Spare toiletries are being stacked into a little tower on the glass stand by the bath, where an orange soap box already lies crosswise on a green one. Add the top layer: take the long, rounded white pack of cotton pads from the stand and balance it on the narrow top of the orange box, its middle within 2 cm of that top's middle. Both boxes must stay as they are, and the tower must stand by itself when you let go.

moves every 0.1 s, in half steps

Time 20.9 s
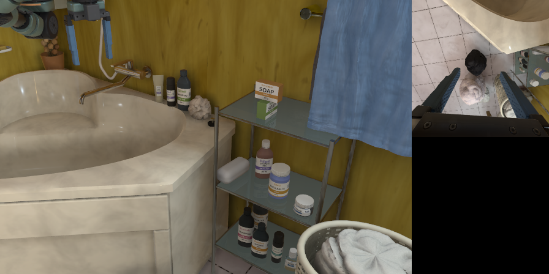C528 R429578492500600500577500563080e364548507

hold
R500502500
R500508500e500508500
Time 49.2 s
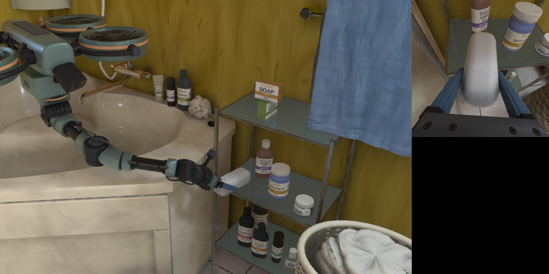C528 R524709538561560552565500424064e412663521

R445454423500504500500e448474456
R454436432500508500500
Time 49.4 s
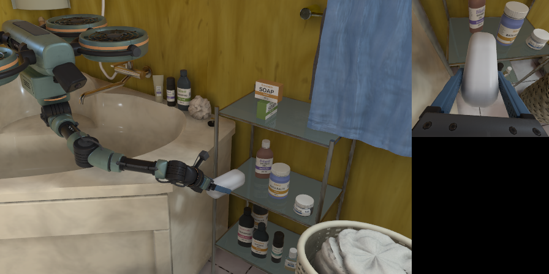C528 R517704529562560551564500423063e406661516

R465422446500510500500
R476414458500510500500
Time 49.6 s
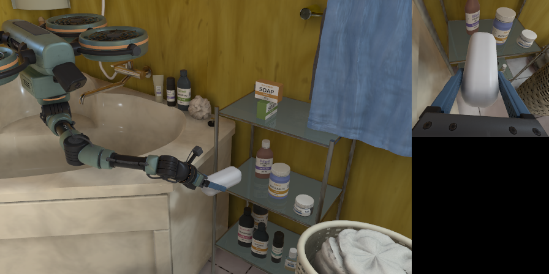C528 R514698524563560549562500421063e400656512

R487422473500510500500
R495438487500508500500
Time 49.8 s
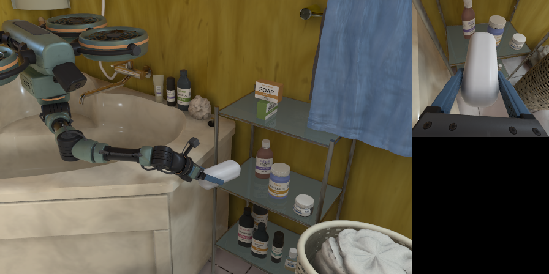C528 R512686520565560546558500418063e398651511

R499466494
hold
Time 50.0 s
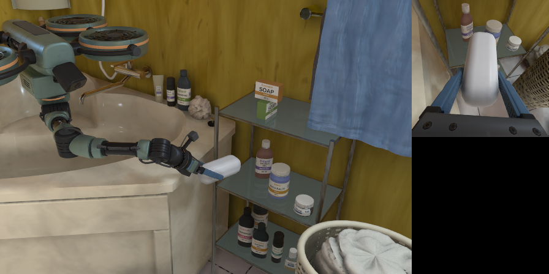C528 R511682519566560545556500417063e397649511

hold
hold
hold
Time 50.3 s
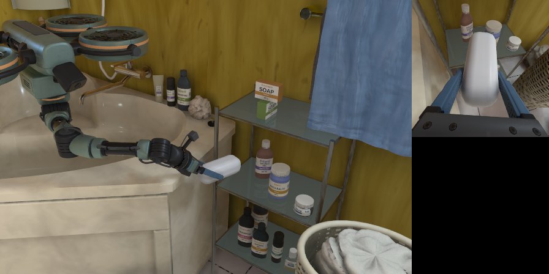C528 R511682519566560545556500417063e397649511

R500496500e498486501
R500488500e498480501
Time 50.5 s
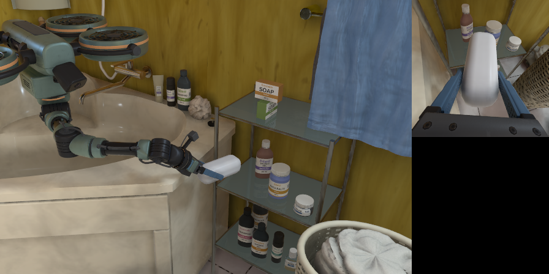C528 R511682519566560545556500417063e397648511

R500478500e500478500
R500470500e500472500
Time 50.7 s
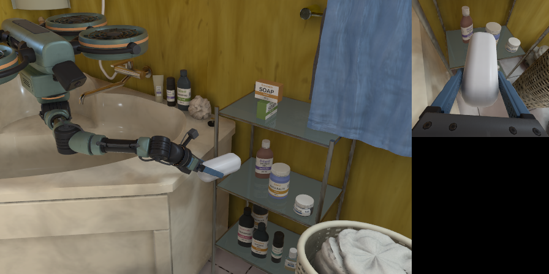C528 R512679519566560545556500417063e397646511

R500464500e500464500
R500458500e500460500
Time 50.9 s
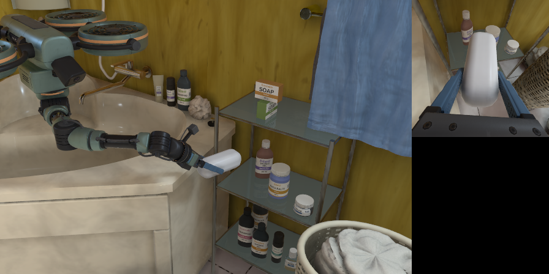C528 R512675519566560545556500417063e397641511

R500450500e500456500
R500448500e500454500
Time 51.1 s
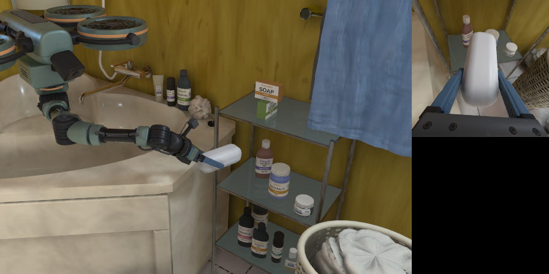C528 R511671519566560545556500417063e397637511

R500452500e500454500
R500458500e500456500
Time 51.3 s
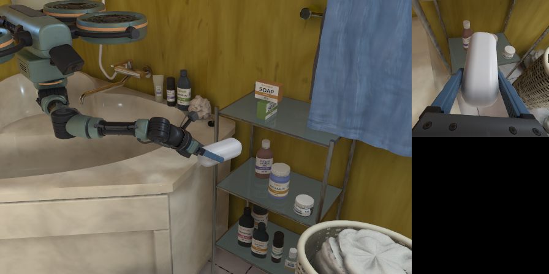C528 R511665519566560545556500417063e397631511

R500458500e500456500
R500456500e500456500
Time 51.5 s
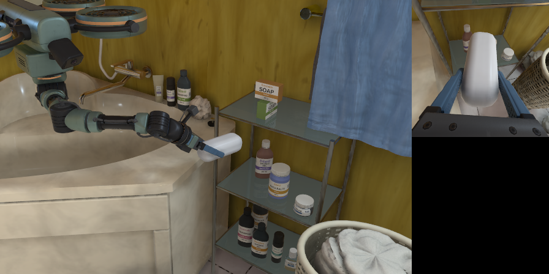C528 R512659519566560545556500417063e397626511

R500456500e500458500
R500460500e499460498
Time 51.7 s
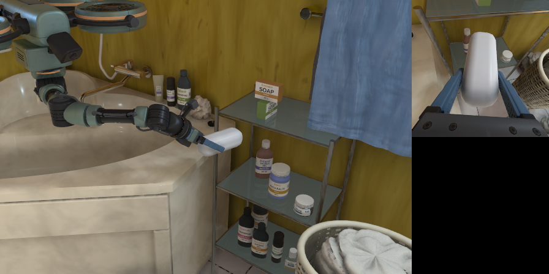C528 R512654519566560545556500417063e397621511

R500460500e499460498
R500458500e500458500
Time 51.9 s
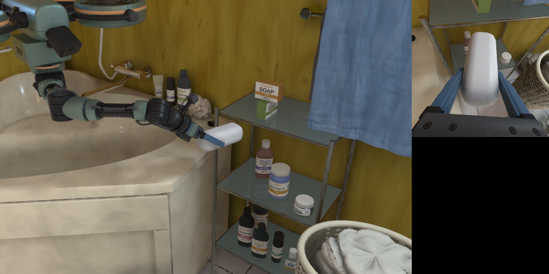C528 R512650519566560545556500417063e397617511

R500456500e500456500
R500456500e500456500
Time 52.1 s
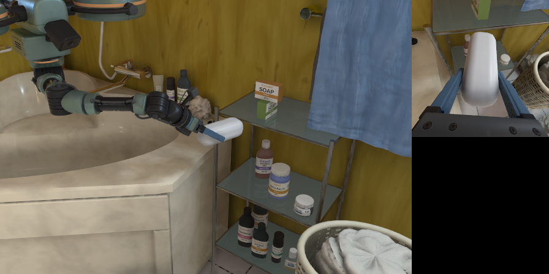C528 R512646519566560545556500417063e397612511

R500456500e500456500
R500456500e500456500
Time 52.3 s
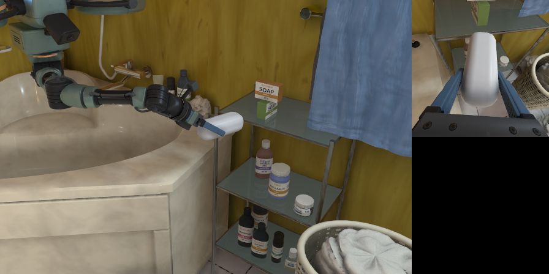C528 R512641519566560545556500417063e397607511

R500458500e499456498
R500456500e499456498
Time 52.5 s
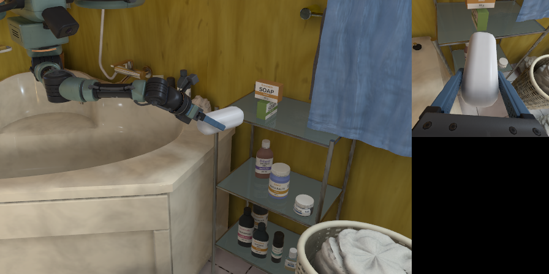C528 R512635519566560545556500417063e397602511

R500456500e499456498
R500456500e500456500
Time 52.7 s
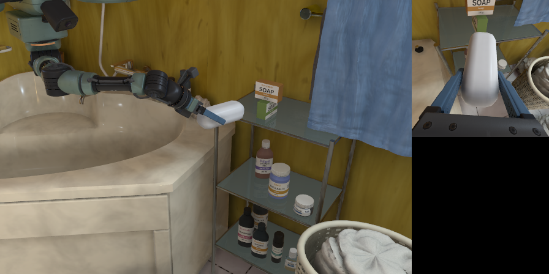C528 R512630519566560545556500417063e397597511

R500456500e500456500
R500456500e500456500
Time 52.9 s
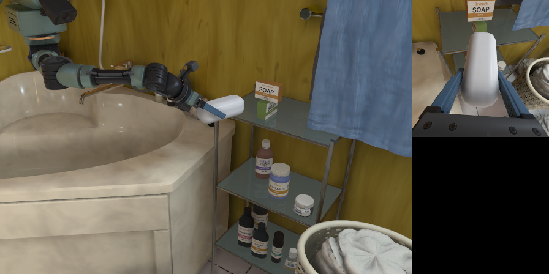C528 R512625519566560545556500417063e397592511

R500456500e500456500
R500456500e500458500
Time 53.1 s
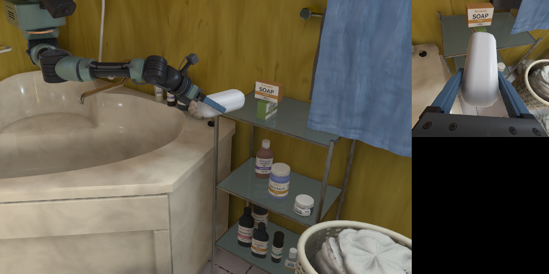C528 R512620519566560545556500417063e397587511

R500460500e499460498
R500466500e499462498
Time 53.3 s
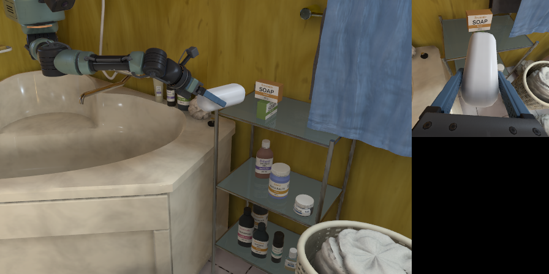C528 R512617519566560545556500417063e397583511

R500476500e497470499
R500486500e500480500
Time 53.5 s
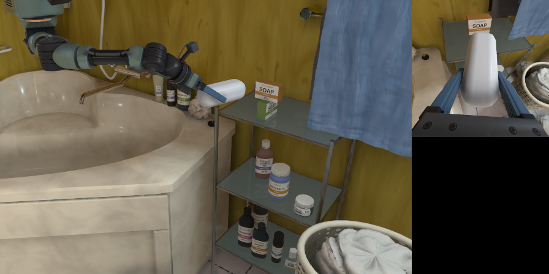C528 R512613519566560545556500417063e397579511

Re500494500
R500496500
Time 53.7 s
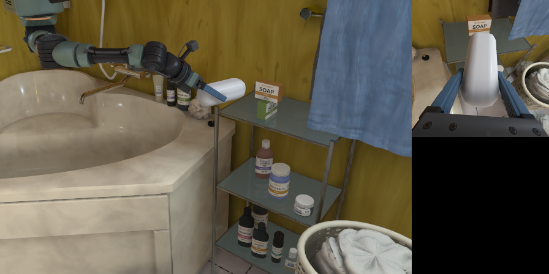C528 R512612519566560545556500417063e397578511

hold
hold
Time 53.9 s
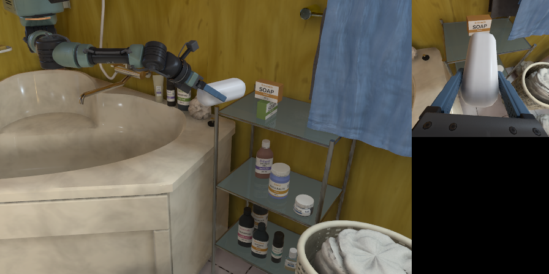C528 R512612519566560545556500417063e397578511

R518484504500510500500
R537468509500518500500
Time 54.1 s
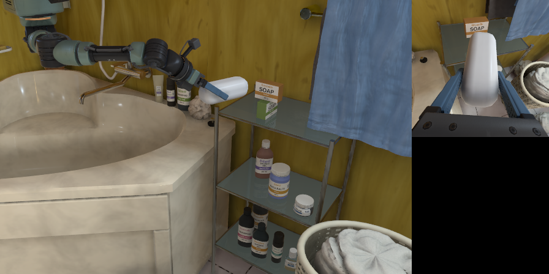C528 R513611519567560543554500416063e398577511

R556462519500522500500
R570460530500524500500
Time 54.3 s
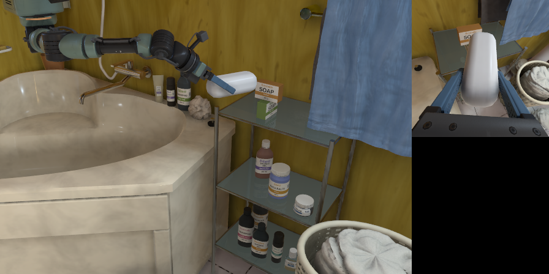C528 R521606522571560536545500411063e401574514

R576466544500524500500
R575476556500520500500e554468547
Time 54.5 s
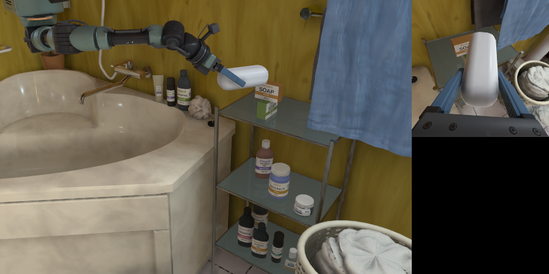C528 R530603528574561530537500407063e407570518

R571484565500514500500e557476553
R566492568499510498500e556488554
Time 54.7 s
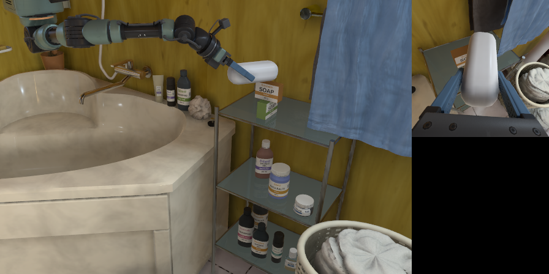C528 R537601535575561526533501406063e413567524

R562498568499506498500e553498557
R556502567500506500500e552504560
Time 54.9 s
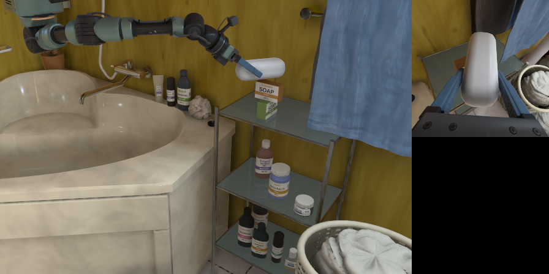C528 R544601543576560525531500405063e419567531

R551506561500506500500e545506559
R543508552
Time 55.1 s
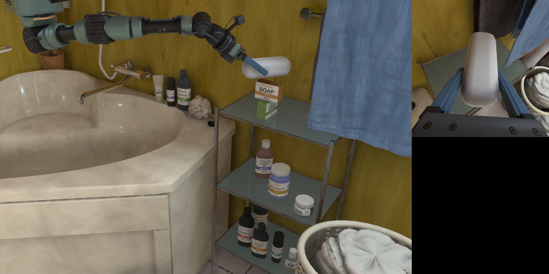C528 R548602548576561523529500404063e425568537

R531510538501502497500
R520514523
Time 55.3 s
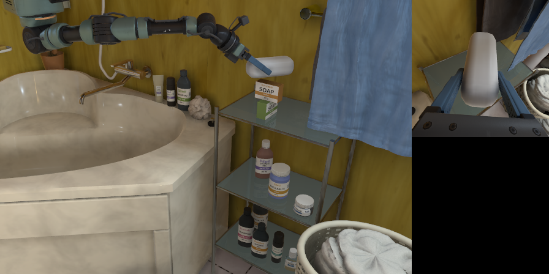C528 R552603553577560522528500404063e428570542

R509508508500502500500
R502502503
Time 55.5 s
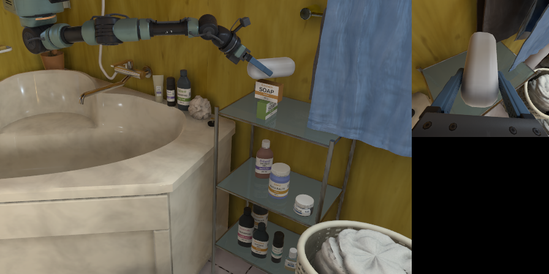C528 R553604554577560522527500404063e429571544

hold
hold
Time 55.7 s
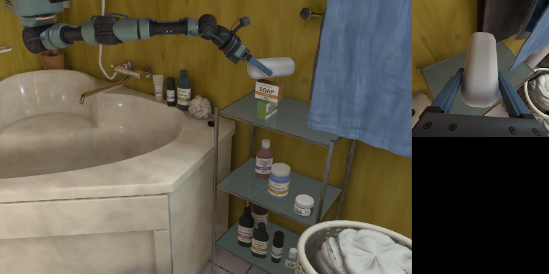C528 R553604554577560522527500404063e429570544

R500508500
R500516500
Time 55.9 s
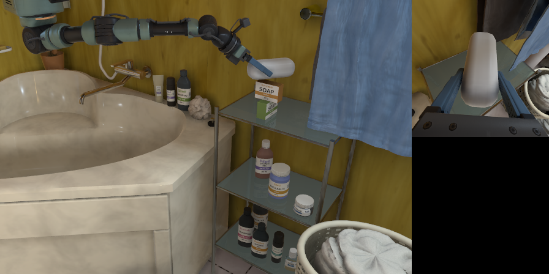C528 R553606554577560522527500404063e429571544

R500518500501500502500
R500516500
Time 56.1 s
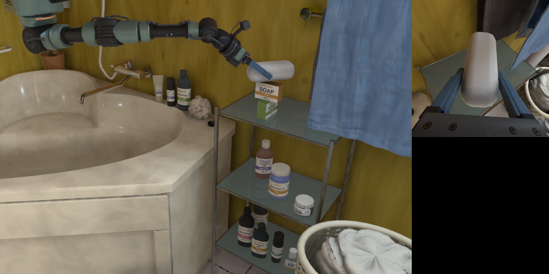C528 R553607554576561522527501404063e429572544

R501514502
R500512500
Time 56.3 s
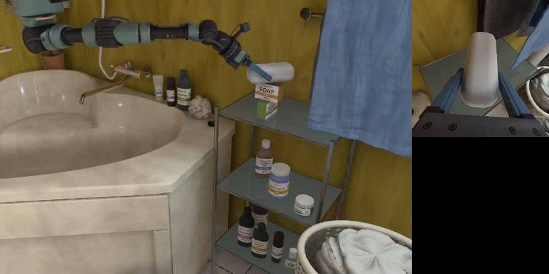C528 R553609554576561522527501404063e429573544

R500508500
R500504500
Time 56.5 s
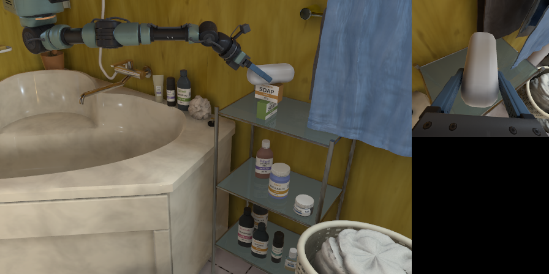C528 R553610554577560522527501404063e429573543

R498504501
hold
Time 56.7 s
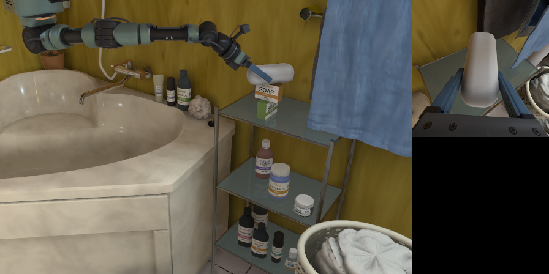C528 R553610554577560522527500404063e429573543

hold
R500504500501500502517
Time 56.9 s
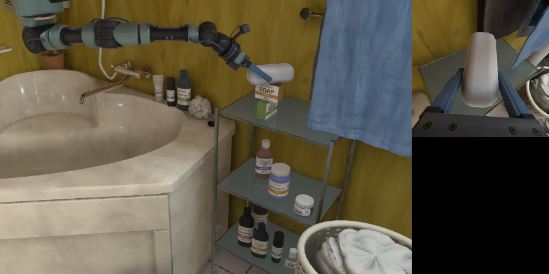C528 R553610554577560522527500404063e429573543

hold
hold
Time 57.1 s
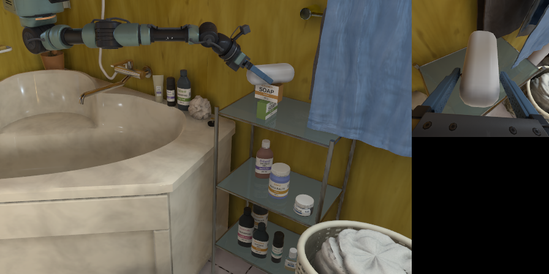C528 R553610554576561522527501404080e429573543

hold
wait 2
R497498499
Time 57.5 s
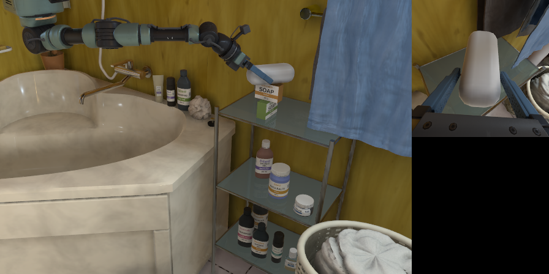C528 R553610554576561522527501404080e429573543

R491490496
R480480493
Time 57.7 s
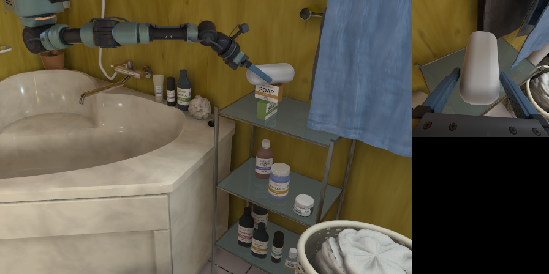C528 R552609553576561522527501404080e428572542

R467466491500498500500
R457456490e460452458
